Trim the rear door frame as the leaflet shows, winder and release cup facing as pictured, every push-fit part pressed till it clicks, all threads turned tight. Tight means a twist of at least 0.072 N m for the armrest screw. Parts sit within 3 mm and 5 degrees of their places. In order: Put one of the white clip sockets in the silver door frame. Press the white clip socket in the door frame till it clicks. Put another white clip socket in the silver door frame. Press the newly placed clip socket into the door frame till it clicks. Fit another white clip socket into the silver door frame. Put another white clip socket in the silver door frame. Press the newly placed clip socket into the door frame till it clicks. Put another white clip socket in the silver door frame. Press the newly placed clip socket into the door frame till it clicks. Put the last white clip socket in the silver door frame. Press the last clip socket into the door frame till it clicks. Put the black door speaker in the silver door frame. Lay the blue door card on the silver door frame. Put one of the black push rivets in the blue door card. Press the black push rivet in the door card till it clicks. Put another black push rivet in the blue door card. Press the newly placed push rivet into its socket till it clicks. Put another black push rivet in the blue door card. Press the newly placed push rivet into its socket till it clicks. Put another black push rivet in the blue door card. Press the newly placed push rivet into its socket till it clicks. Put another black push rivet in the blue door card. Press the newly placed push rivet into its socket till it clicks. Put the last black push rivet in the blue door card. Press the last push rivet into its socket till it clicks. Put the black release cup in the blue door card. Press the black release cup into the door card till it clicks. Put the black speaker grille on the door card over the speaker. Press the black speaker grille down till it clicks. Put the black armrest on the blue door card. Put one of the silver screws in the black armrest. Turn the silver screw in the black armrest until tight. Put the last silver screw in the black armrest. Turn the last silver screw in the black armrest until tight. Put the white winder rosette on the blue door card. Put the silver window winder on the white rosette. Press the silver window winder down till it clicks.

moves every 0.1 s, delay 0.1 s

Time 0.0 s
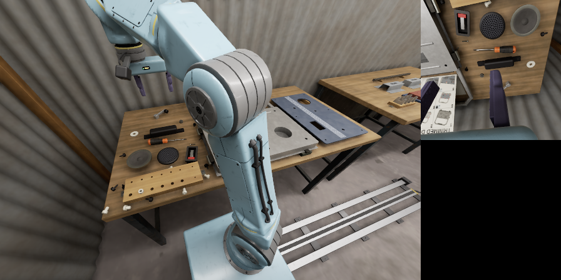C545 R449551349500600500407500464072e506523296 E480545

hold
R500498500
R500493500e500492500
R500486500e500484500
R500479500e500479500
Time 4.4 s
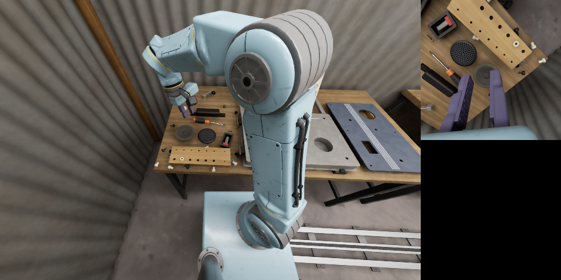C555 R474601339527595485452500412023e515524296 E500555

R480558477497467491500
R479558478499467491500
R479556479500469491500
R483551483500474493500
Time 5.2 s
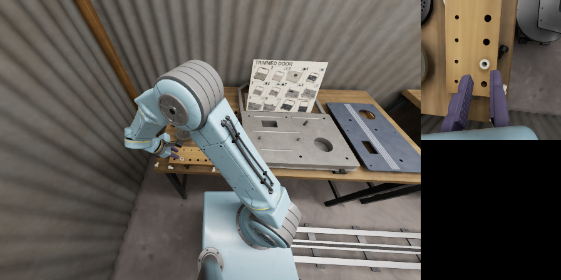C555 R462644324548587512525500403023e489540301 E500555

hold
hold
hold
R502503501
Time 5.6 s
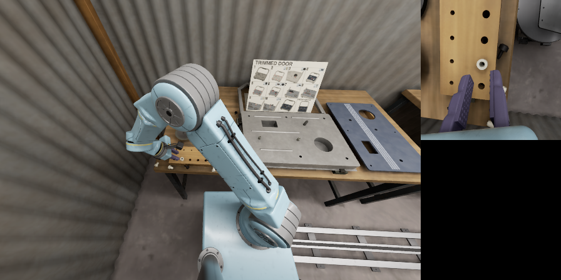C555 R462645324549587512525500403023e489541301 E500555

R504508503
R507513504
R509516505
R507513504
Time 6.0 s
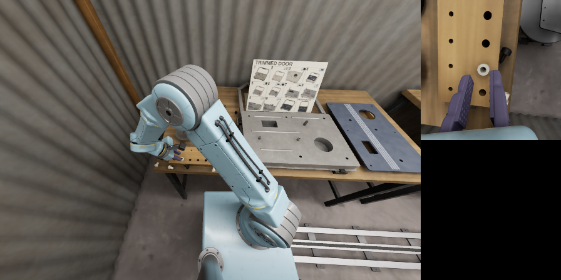C555 R464649326549587512525500403023e488542303 E500555

R504509503501499500500
R502507501
R501507500500500500500
R500507500
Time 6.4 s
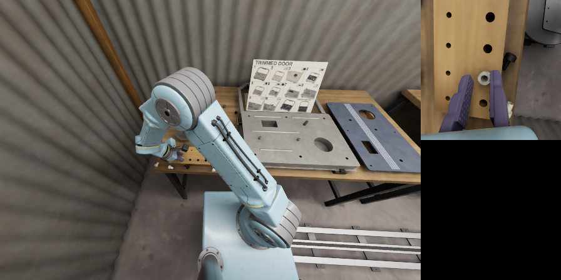C555 R465654327549586513525500403023e487545305 E500555

R500507500
hold
hold
R500500499500500500477
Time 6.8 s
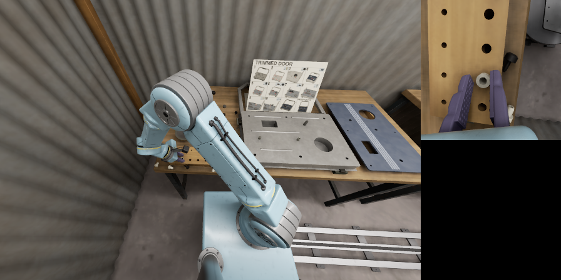C555 R465656327549586513525500403023e486546305 E500555

hold
hold
hold
hold
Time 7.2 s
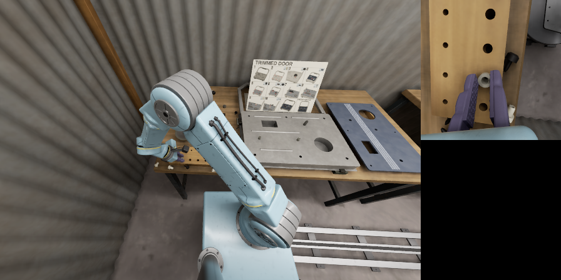C555 R465656327548586513525501403016e486546305 E500555

hold
R500492498
R502484500
R514480510
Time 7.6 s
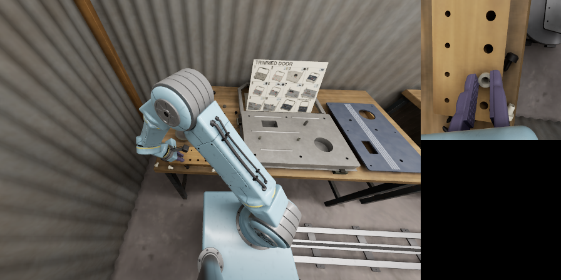C555 R466652327548587513525500403016e488544305 E500555

R528481523
R542484535
R549488540
R553490544
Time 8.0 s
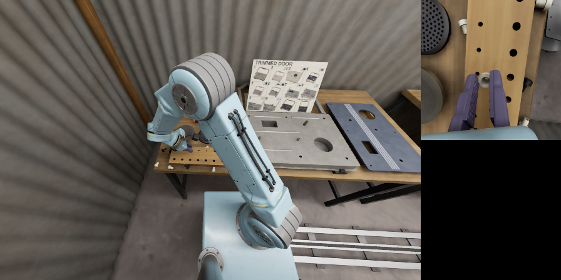C555 R481645341548587512525500403016e499537308 E500555

R554491544
R552491542
R552491543
R552491543
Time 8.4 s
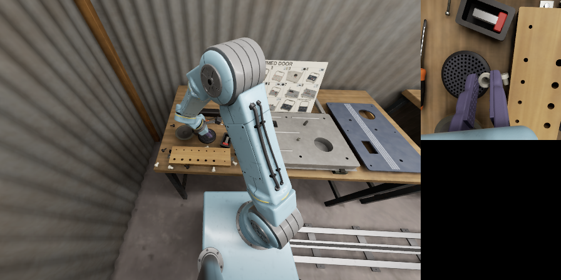C555 R501642358548587512525500403016e509535313 E500555

R552491543
R553491543
R553491543
R551493541
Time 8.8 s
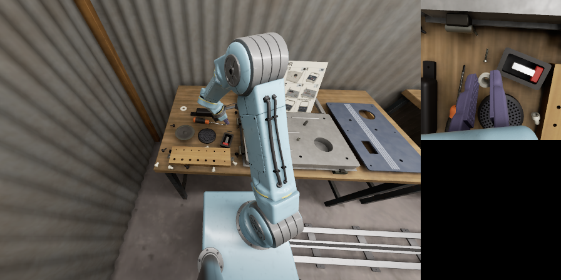C555 R524638378549587512525500403016e521535320 E500555

R547496537
R541502529
R534508520
R524511511
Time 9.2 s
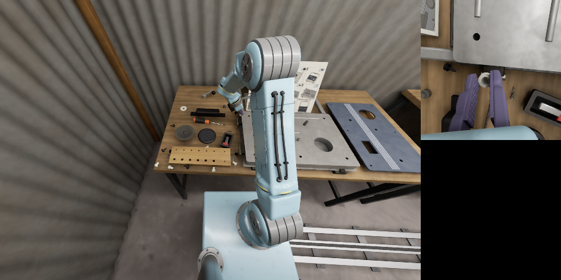C555 R545638394549587512525500403016e532539329 E500555

R514511504
R507507501
hold
hold
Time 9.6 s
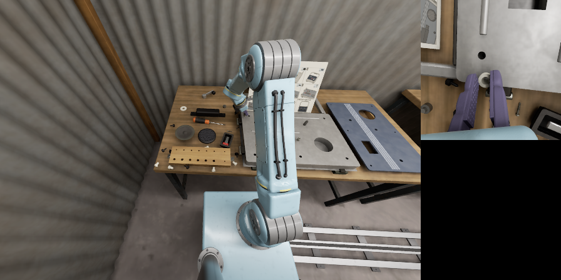C555 R549641395549587512525500403016e533541331 E500555

hold
R507501503499501500500
R515502506
R518504507498500500500
R515503506
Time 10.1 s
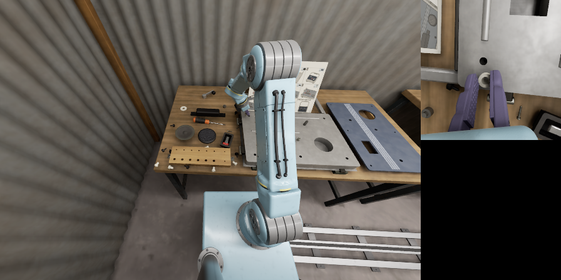C555 R553642397549587511524499403016e536542333 E500555

R509504504
R503505501
R500508500
R500510500
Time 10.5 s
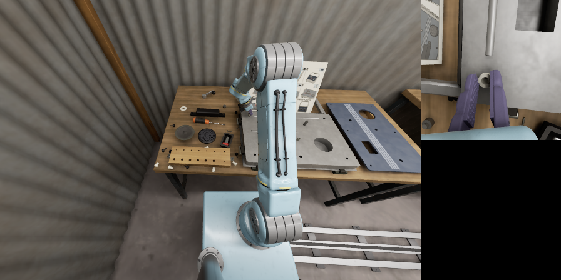C555 R556644398549587510525498403016e537544335 E500555

R500509500
R500506500
hold
hold
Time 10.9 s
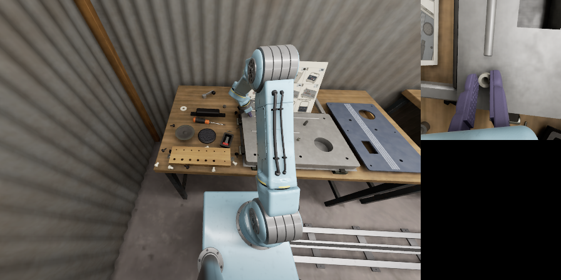C555 R556647398549587511525498403016e536545336 E500555

R500502500499500500510
R500502500499500500507
R500501500
hold
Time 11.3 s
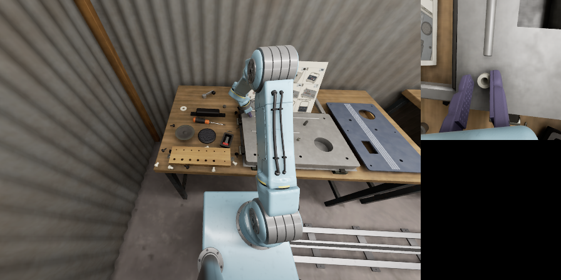C555 R556647398549587510524497403023e536546336 E500555

R501497500501499500500
R503493500502499500500
R504490499503499501484
R502492499
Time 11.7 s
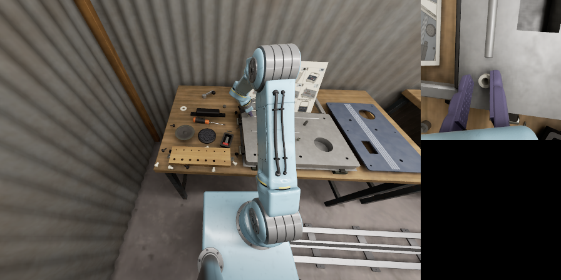C555 R557645398548587513526500403017e537543334 E500555

R501498500
R500503501
R500507500
R500508500
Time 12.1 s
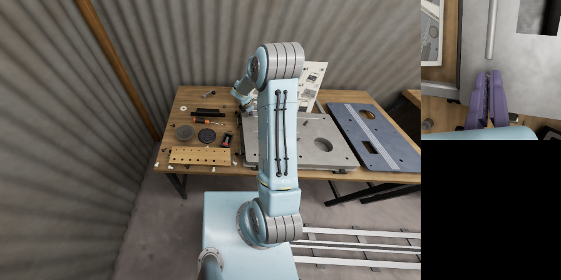C555 R557645398548587513526500403004e537543334 E500555

R500509500
R500511500
R500513500
hold
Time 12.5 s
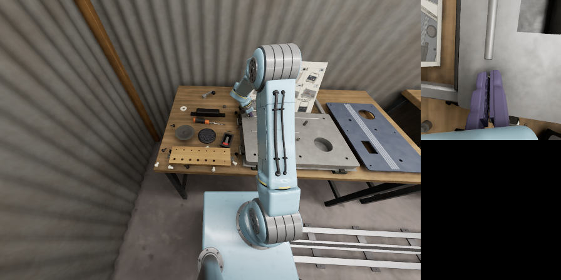C555 R557647399548586514526501403003e537544336 E500555

hold
R500503500
R498494498498501501511
R485486491498507503500
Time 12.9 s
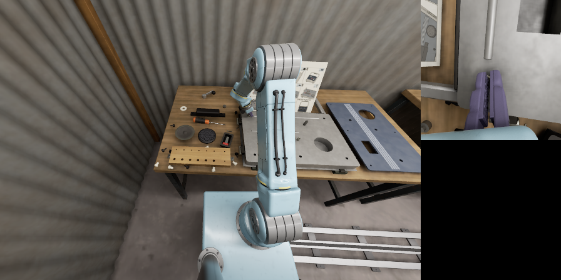C555 R557646398548587513526501403004e537544335 E500555

R470483481499514506519
R454491472500521509500
R443499466500526512500
R439502464500528512500
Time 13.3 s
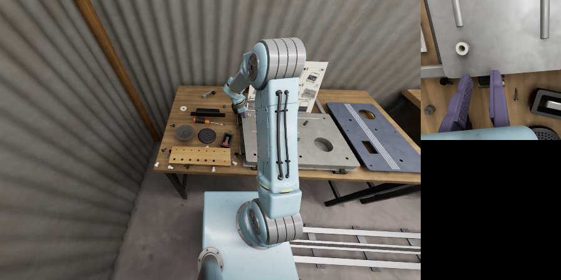C555 R539641386538592500496501400024e533539329 E500555

R436503462501530513500
R436503463503530513500e483490484
R437502464505529512500
R436502464506529511500
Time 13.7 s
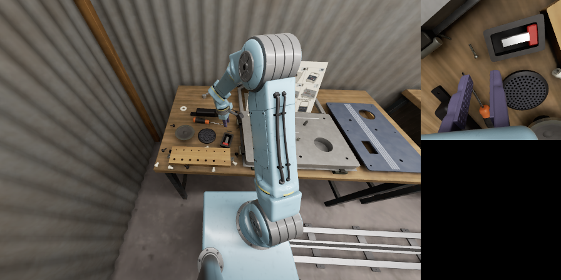C555 R515643372520598491458501409024e528536324 E500555

R439502465507529510500
R438502466508529510500
R439502467509528509500
R444502470509527507500
